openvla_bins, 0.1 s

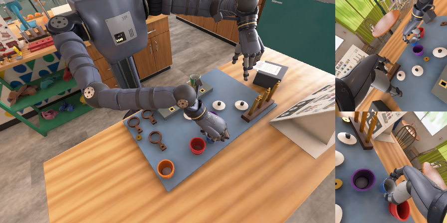R 172 89 590, 10 62 78, 92 24 -31, 42, tips 15 18 124, 24 75 126, 6 75 125, -10 42 56, -22 42 51. L 287 -170 606, 10 62 78, -14 -77 63, 66, tips 15 7 124, 17 -104 124, 6 -45 80, -10 -40 66, -21 -39 60. Base. Camera 589, -10 -62 -78

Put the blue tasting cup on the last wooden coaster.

128 128 128 128 128 128 73 128 128 128 128 128 128 128 128 128 128 128 128 128 128 128 128 128 128 128 128 128 190 128 128 128 128 128 128 128 128 127 128 128 128 128 128 128 128 128 128
